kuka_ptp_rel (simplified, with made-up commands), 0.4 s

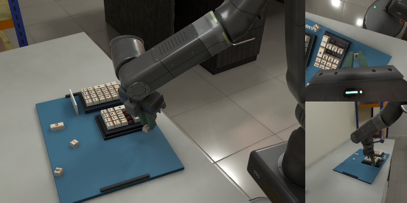R joints 14 32 90 -11 69 141, 453 -201 61, -22 -13 -97, -50 86 0, 15. Torso joints 329. Base. Camera 697 492 685, -28 -75 -60, -94 35 -1

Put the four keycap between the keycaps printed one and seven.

PTP_REL {A1 -0.09, A2 -3.14, A3 3.90, A4 -6.02, A5 -9.58, A6 -36.75}
GRIP(12.5)
